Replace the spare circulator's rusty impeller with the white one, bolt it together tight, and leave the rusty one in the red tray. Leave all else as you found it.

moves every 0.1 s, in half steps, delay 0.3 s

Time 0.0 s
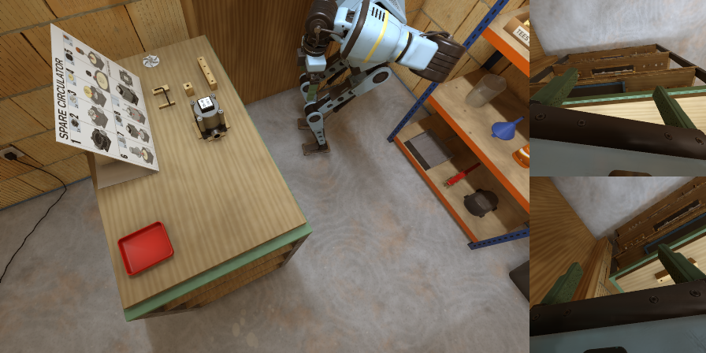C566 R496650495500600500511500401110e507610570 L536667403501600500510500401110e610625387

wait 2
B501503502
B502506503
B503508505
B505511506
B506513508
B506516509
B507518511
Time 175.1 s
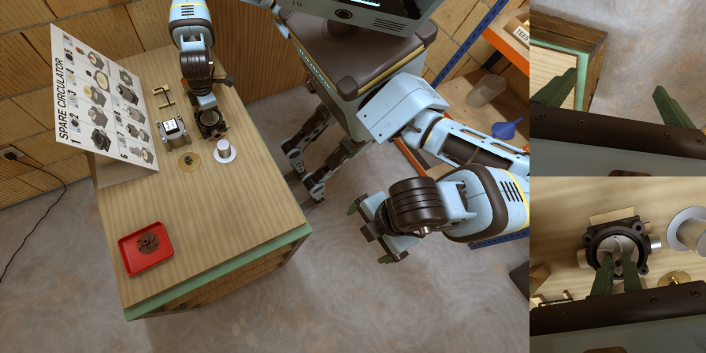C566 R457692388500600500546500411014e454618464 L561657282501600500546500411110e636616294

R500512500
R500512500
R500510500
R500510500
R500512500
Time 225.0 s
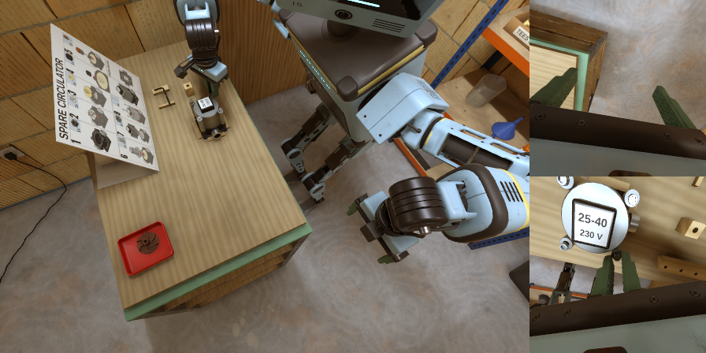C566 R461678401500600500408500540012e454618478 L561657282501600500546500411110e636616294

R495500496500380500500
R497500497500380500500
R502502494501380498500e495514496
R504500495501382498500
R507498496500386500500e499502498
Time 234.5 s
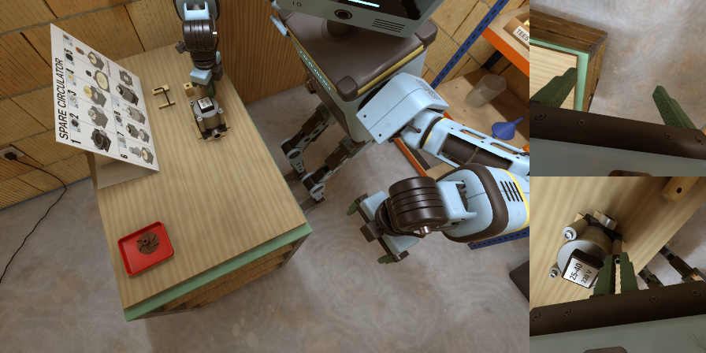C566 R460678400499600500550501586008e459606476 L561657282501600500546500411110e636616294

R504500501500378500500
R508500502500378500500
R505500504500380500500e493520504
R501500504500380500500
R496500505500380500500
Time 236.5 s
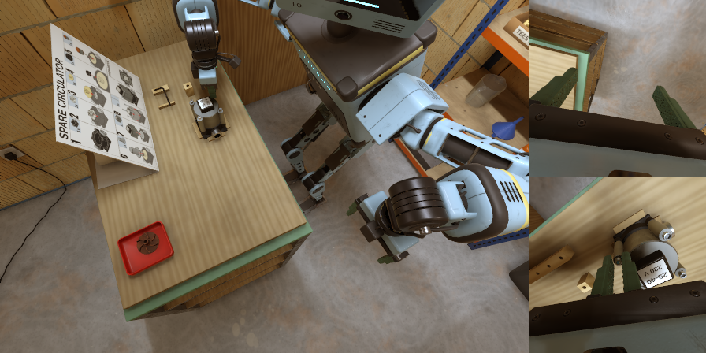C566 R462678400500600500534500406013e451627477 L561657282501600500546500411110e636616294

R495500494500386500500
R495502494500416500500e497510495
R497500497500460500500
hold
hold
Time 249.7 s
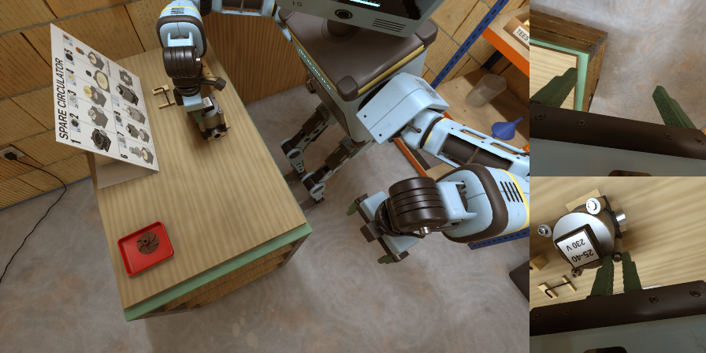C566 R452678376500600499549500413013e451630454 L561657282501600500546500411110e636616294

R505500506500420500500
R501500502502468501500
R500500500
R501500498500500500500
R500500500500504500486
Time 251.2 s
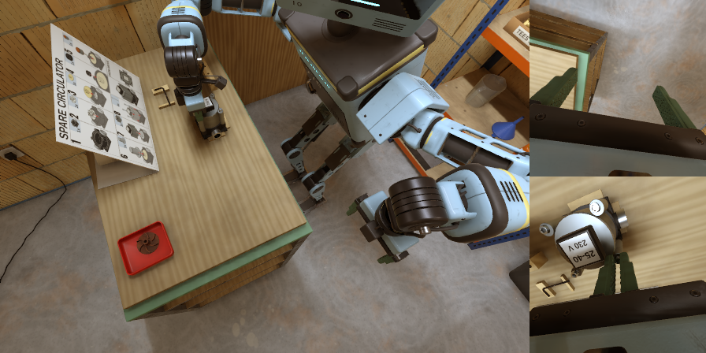C566 R453678377500600500512500401008e452628454 L561657282501600500546500411110e636616294

R500500500499620502500
R500500500499620502500e504482499
R500500500500620500500
R500500500500620500500
R500500500500620500500e507478498
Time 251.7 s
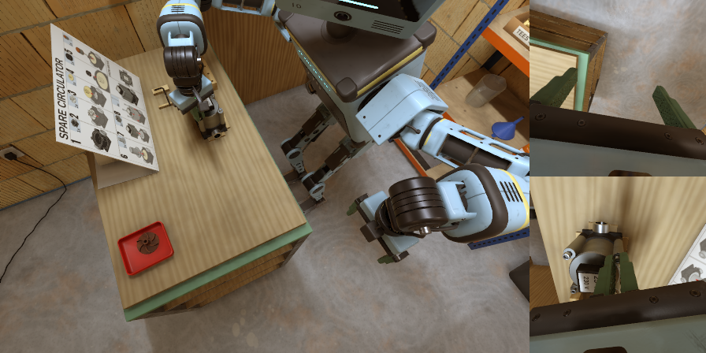C566 R453678377500600500416500446008e453625454 L561657282501600500546500411110e636616294

R500500500500620500500
R500500500502620501500
R500500500502620501500
R500500500500620500500
R500500500499620502500
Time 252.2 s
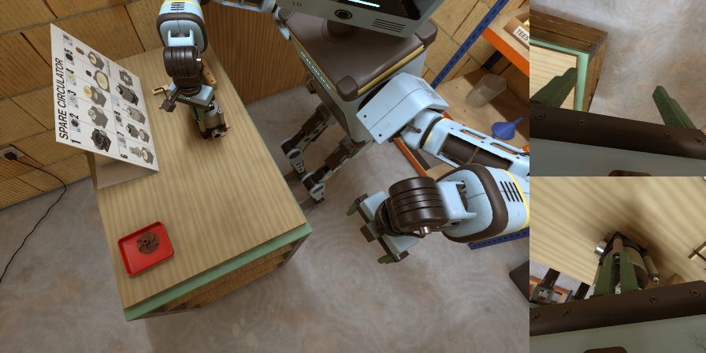C566 R453678377500600500414500552008e454620454 L561657282501600500546500411110e636616294

R500500500500620500500e511472497
R500500500500620500500
R500500500502622501500
R500500500502614501510
R502500501500540500505
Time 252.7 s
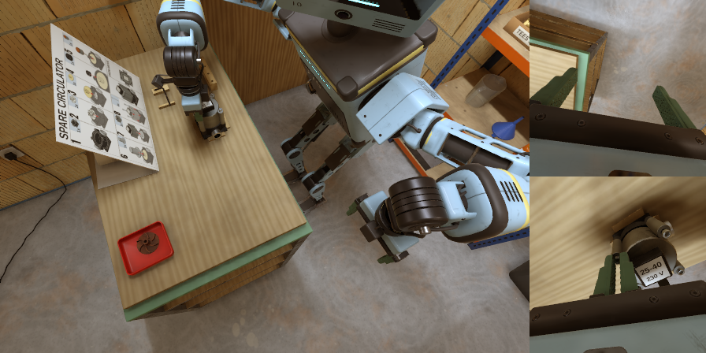C566 R453678377501600500509500600008e456614454 L561657282501600500546500411110e636616294

R502500499500446500500
R500500500500392500500
R493500502500380500500
R492500500500380500500e492520500
R495500496500380500500e494516498
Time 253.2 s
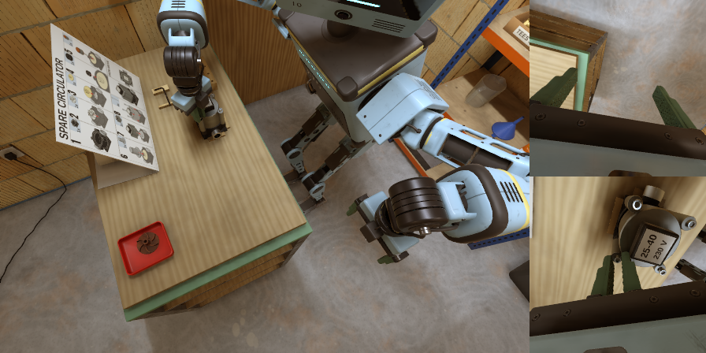C566 R453678376500600500525500597013e456615454 L561657282501600500546500411110e636616294

R497500497500380500500
R501500498500380500500
R501500498500380500500
R503500497500380500500e497512497
R505500497500380500500
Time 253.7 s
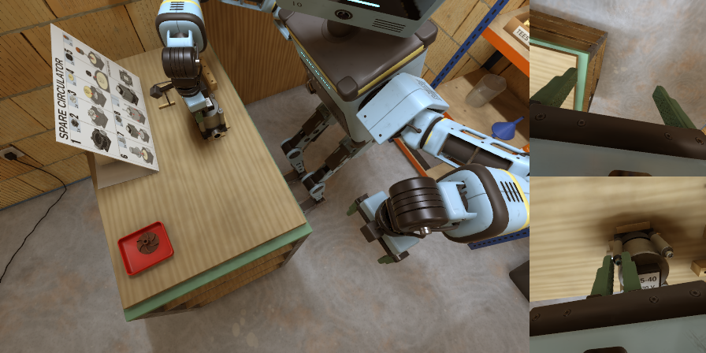C566 R452678376500600500424500565013e454620453 L561657282501600500546500411110e636616294

R506500500500378500500
R504500501500380500500
R503500503501380498500
R503500503501380498500e497510503
R501502504500380500500
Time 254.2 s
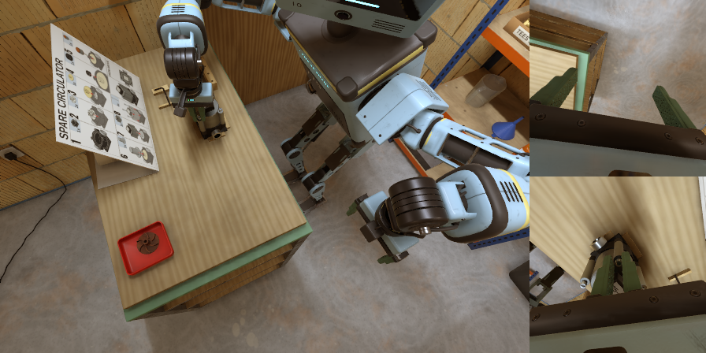C566 R453678375499600500404500471013e453625453 L561657282501600500546500411110e636616294

R496500505500382500500
R488500505500384500500
R489502501501384498500e496512499
R493500496500386500500e499506496
R495500496500384500500e500508494
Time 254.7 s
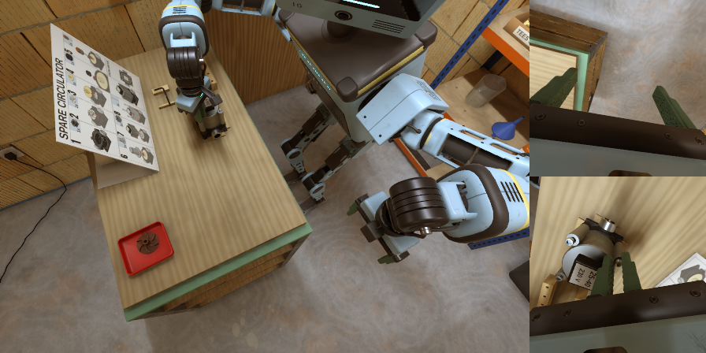C566 R453678376500600500483500401013e452629454 L561657282501600500546500411110e636616294

R501502498500382500500
R502500499500380500500
R505500504500380500500
R505500506500410500500
R503500503500458500500
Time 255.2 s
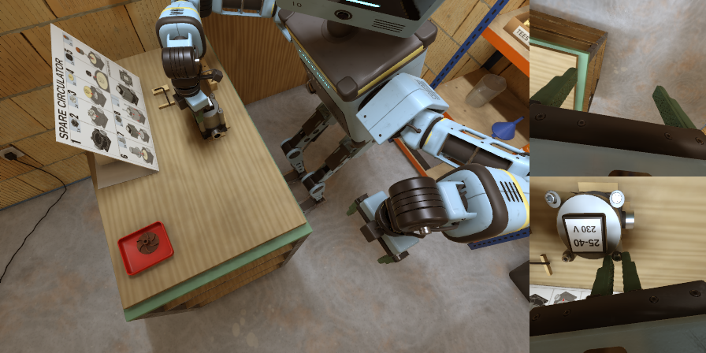C566 R452678376500600500585500448013e451632453 L561657282501600500546500411110e636616294

hold
R500500500
R500500500500502500487
R500500500500532500500e502488501
R500498500500580500500
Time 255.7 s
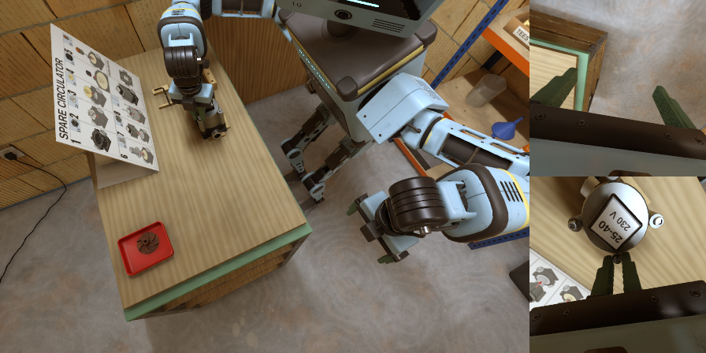C566 R453678376500600500599500487013e451633454 L561657282501600500546500411110e636616294

R500498500500610500500
R500498500500618500500
R500498500500620500500
R500498500500620500500e502484501
R500498500500620500500
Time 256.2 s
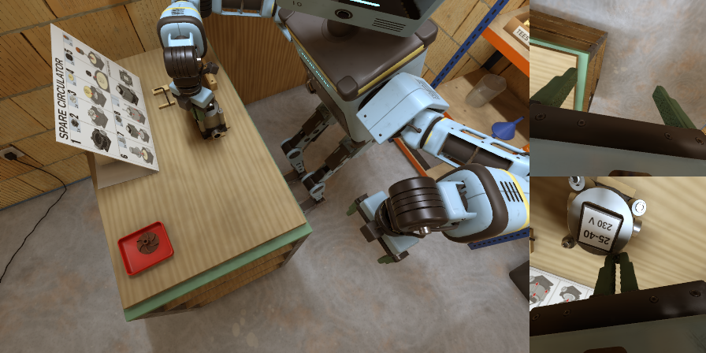C566 R453678376500600500574500433008e451631454 L561657282501600500546500411110e636616294

R500498500501620502500
R500498500501620502500
R500498500500620500500e504482499
R500498500500620500500
R500498500499620502500
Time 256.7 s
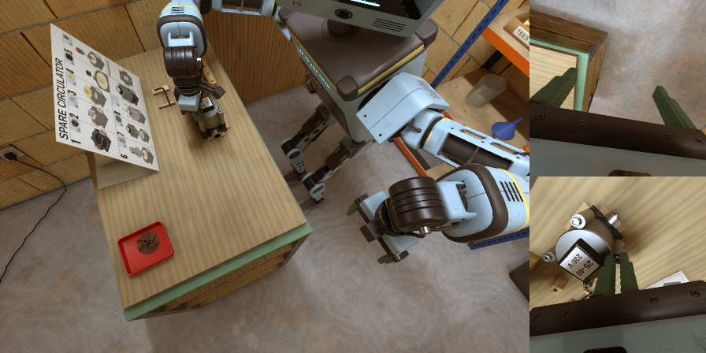C566 R453678377499600500472500404008e452628454 L561657282501600500546500411110e636616294

R500498500499620502500
R500498500500620500500e506480502
R500498500500620500500
R500498500499620502500
R500498500499622502500
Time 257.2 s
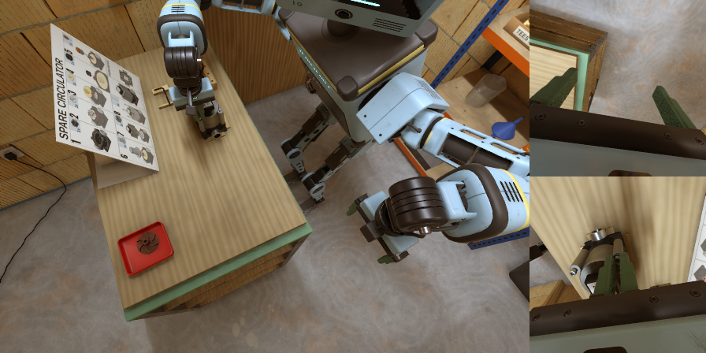C566 R453678377500600500401500483008e453623454 L561657282501600500546500411110e636616294

R500498500500620500500e508476500
R500498500502620501500
R500498500502620501500
R500498500500620500500
R500498500500620500500
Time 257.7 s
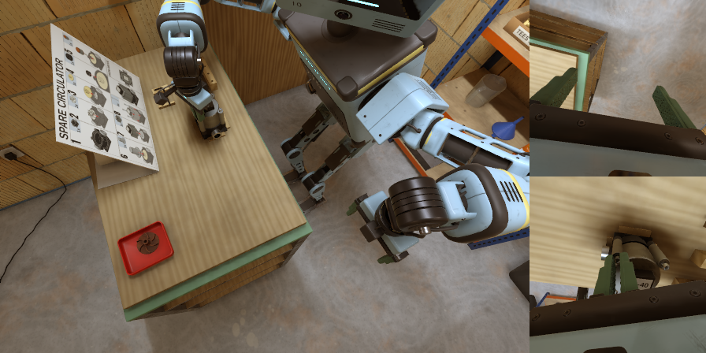C566 R453678377500600500441500581008e455618454 L561657282501600500546500411110e636616294

R500498500500620500500e511474497
R500498500500620500510
R500498500502558501505
R502500499502462501500
R502500501500400500500
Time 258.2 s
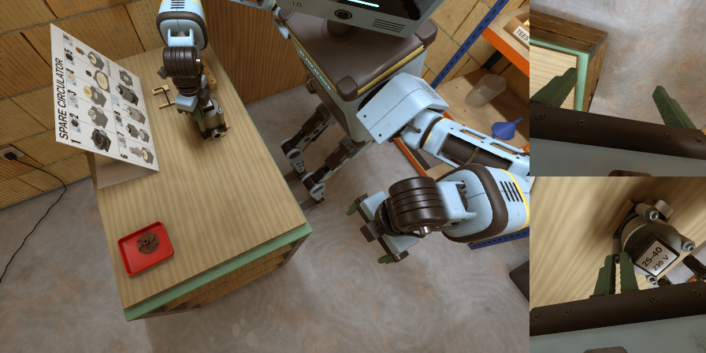C566 R453678377501600500547500588008e457613454 L561657282501600500546500411110e636616294

R497500503500382500500
R494500500500380500500e492520500
R492502498500380500500
R495502496500380500500
R499500498500380500500
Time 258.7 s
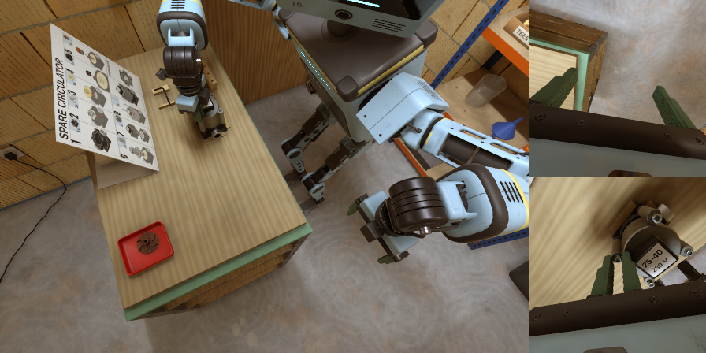C566 R453678376500600500496500600013e455617454 L561657282501600500546500411110e636616294

R501500496500380500500e497512497
R503500497500380500500
R504500499500380500500
R506500502500380500500
R504500501501380498500
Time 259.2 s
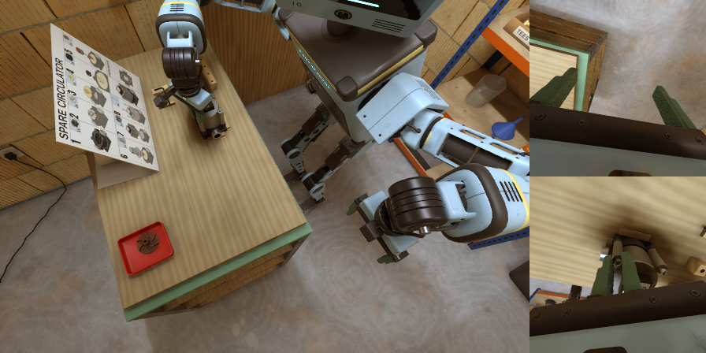C566 R452678376500600500409500541013e454622453 L561657282501600500546500411110e636616294

R504500501501380498500e497510503
R503502503500380500500
R501500504500380500500
R497500503501380498500
R488500505500384500500
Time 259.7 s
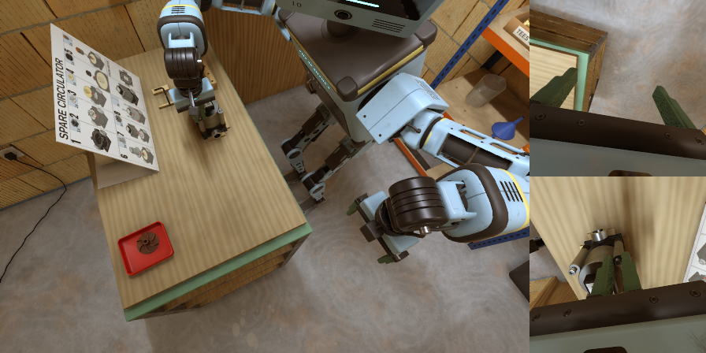C566 R454678376499600500431500428013e452626454 L561657282501600500546500411110e636616294

R486500504500386500500e497508503
R492500498500386500500e500506500
R495500496500384500500e499508496
R495500496500382500500
R501500498500380500500
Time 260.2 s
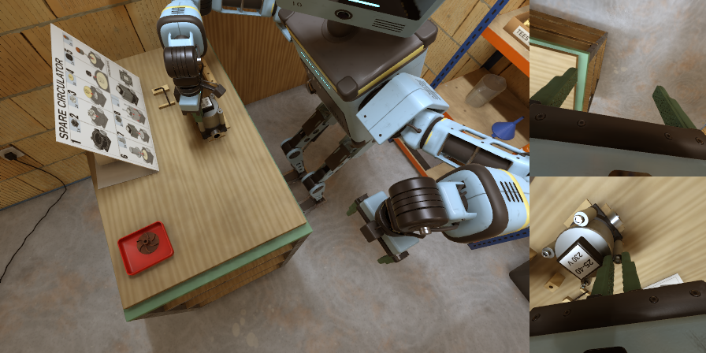C566 R453678376500600500521500402012e451630454 L561657282501600500546500411110e636616294

R506500502500380500500
R506502506500402500500
R503500505500448500500
hold
hold
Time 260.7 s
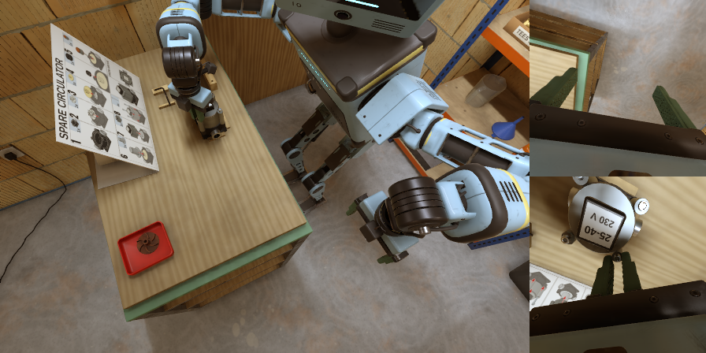C566 R453678376500600499596500473013e451633454 L561657282501600500546500411110e636616294

R501500498500550500487e502486499
R501498498500600500500
R502498501500618500500
R502498501500620500500
R502498501500620500500
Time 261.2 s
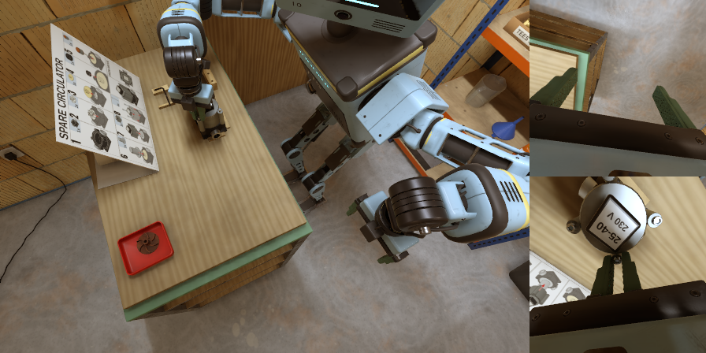C566 R453678377500600500593500462009e451632454 L561657282501600500546500411110e636616294

R502498501500620500500e502484501
R502498501500620500500
R502498501500620500500
R502498501500620500500
R502498501500620500500e505480497
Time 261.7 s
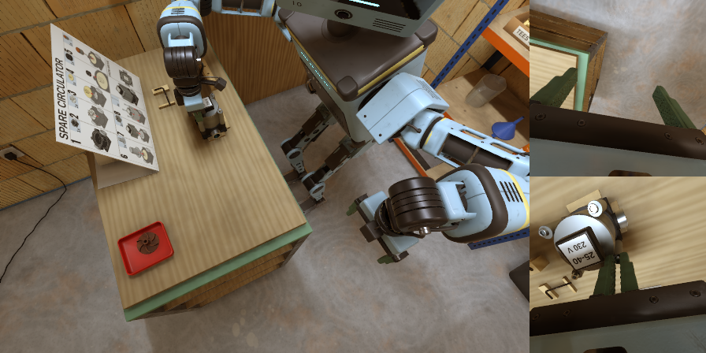C566 R453678377500600500507500400008e451629454 L561657282501600500546500411110e636616294

R502498501500620500500
R502498501500620500500
R502498501502622501500
R502498501502620501500e506480500
R502498501500620500500
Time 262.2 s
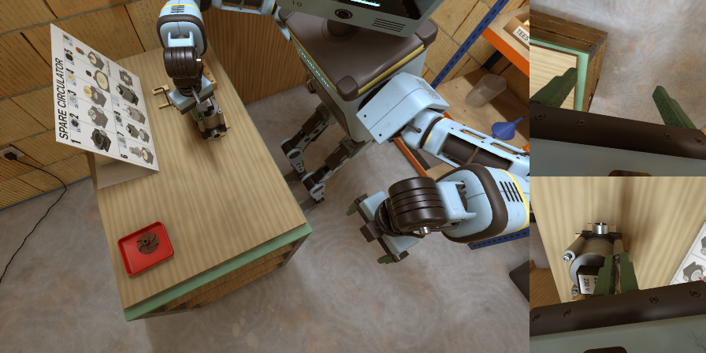C566 R453678377500600500414500450008e452625454 L561657282501600500546500411110e636616294

R502498501500620500500
R502498501500620500500
R502498501500620500500e509474498
R502498501502620501500
R502498501502620501500
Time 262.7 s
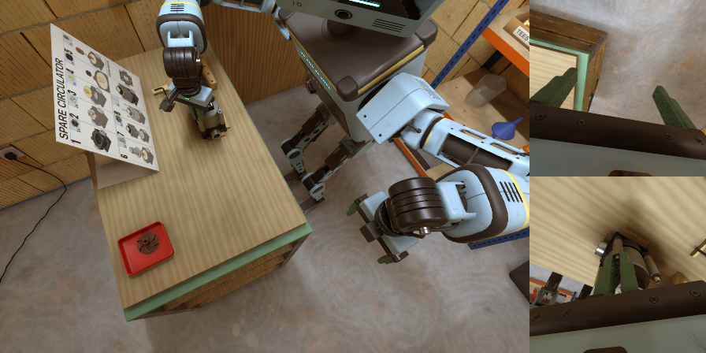C566 R453678377500600500417500556008e454621454 L561657282501600500546500411110e636616294

R502498501500620500500
R502498501500620500500
R502498501500620500500
R504498499500604500510e512476495
R504498499500522500505
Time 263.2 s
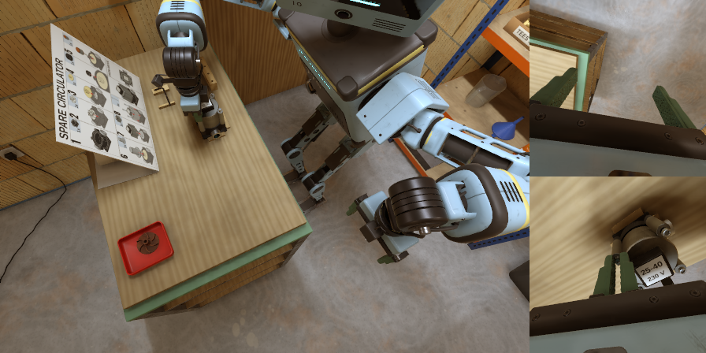C566 R453678377500600500513500599008e456615454 L561657282501600500546500411110e636616294

R504498499500432500500
R499498502500388500500
R495500503500380500500
R492502500500380500500e492520500
R492502498502380501500e495514494
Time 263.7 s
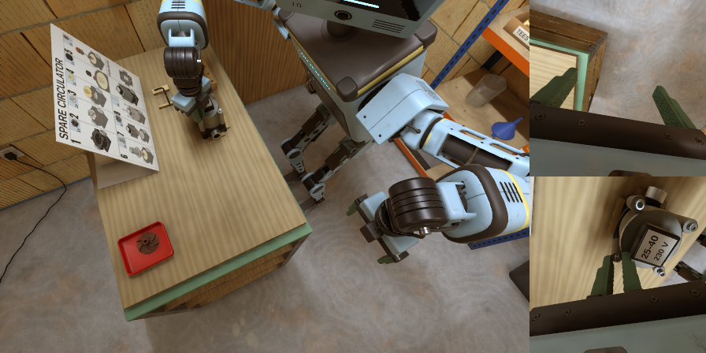C566 R453678376500600500532500595013e456615454 L561657282501600500546500411110e636616294

R492500498502380501500
R497502495500378500500
R501500496498378499500
R505500497500380500500
R506500500500380500500e497512497
